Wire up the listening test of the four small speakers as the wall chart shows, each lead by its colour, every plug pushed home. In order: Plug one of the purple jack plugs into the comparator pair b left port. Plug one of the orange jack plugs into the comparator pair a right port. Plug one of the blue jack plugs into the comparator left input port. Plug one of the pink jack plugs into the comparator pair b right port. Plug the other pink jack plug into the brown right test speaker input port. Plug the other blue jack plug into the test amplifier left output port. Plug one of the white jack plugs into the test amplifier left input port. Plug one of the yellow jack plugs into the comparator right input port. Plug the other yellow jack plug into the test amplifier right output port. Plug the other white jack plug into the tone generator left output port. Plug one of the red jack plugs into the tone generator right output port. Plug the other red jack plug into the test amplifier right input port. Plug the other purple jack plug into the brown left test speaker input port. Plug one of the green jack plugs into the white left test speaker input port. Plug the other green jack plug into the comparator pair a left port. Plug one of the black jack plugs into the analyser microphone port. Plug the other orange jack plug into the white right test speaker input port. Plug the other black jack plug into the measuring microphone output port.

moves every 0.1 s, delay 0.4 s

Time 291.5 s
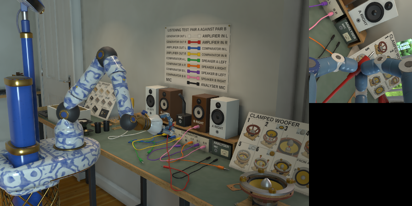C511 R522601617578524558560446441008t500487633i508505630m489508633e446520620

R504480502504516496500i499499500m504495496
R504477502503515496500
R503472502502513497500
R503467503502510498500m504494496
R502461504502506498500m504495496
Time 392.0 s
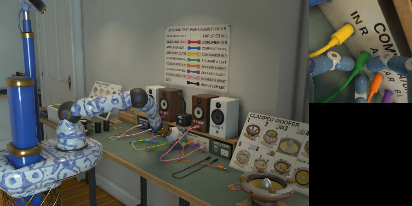C511 R545652715565553554576458451020t500482632i515509633m484509633e481569619

R506499505502500497500t500501501
R507500505502500498500m502500499
Rt500503500i499499501m504499499
R506501505t500506500i498499502m506498500
R506501504500500500500i498499502
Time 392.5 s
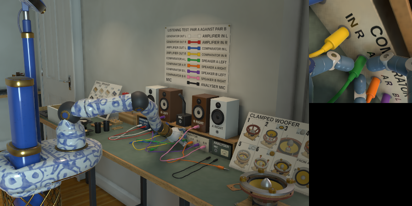C511 R547651716567549555574456449020t500481632i514509632m483508633e482573619

Rt500500499i498499502m505498500
Ri498498502m501501499
Ri497498501
Ri497499501
Ri497498501
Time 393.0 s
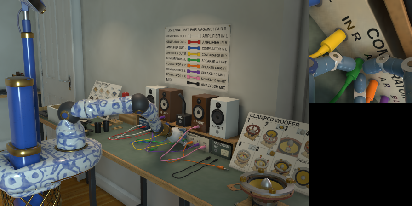C511 R548651717568546557573456448013t500484634i510506631m485507634e483575618

Ri497498501
Ri497498501
Rt500504498i496498497m506498497
Rt500505498
hold
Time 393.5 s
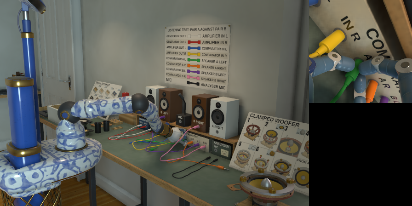C511 R548651717568547556573456448010t500482632i505503632m485507633e483575619

Ri496498496m507498496
Rt500505498i495497496m508497496
Rt500506497m509497495
Ri494496495m509496495
Rt500507497i493496495m510496494
hold
Rt500508496i492495494m511495493
R503502502i491494492m512494492
R502502502t500509495m513494492
R501502501i490494491m514493491
R500502500t500510494i489493491m514493490
R499502499t500511493i488493490m515492489
R498502498
R497502497t500512492i487492489m517491487
R497502496t500512491i486491488m518490486
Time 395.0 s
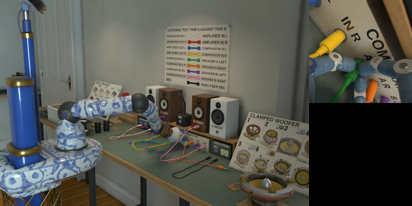C511 R548651717568547556573456448008t500484633i504502631m485507633e483575619

R497502496
R498503496t500512492i486493489m512490490
Rt500509495i489495492m509492493
Rt500506497i492497495m506494495
Rt500504499i495498498m503496498
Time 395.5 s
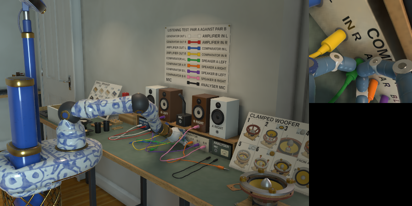C511 R547651717568546557573456448000t500487632i501500629m493507630e482575618

Rt500502499i497499499m501497499
R501500500500500500500
hold
Rt500504498i496499498m503496498
Ri495498497m504496497
